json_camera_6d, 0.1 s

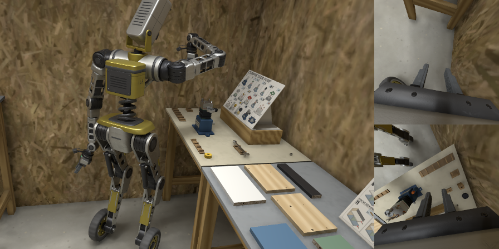R 14 -349 1814, -10 92 37, -1 -37 93, 26. L -725 295 1825, -60 76 26, -19 -45 87, 40. Base. Camera 1448, 11 -92 -36
{"right": {"position": [0.014, -0.349, 1.814], "rotation": [-0.995, -0.094, -0.045, -0.007, -0.370, 0.929], "gripper": 0.026}, "left": {"position": [-0.725, 0.295, 1.825], "rotation": [-0.776, -0.473, -0.418, -0.192, -0.454, 0.870], "gripper": 0.040}, "base": [0.000, 0.000, 0.000]}

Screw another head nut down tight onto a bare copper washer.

{"right": {"position": [0.015, -0.348, 1.814], "rotation": [-0.994, -0.095, -0.045, -0.007, -0.369, 0.929], "gripper": 0.026}, "left": {"position": [-0.725, 0.295, 1.825], "rotation": [-0.775, -0.474, -0.418, -0.192, -0.454, 0.870], "gripper": 0.040}, "base": [0.052, -0.001, -0.054]}
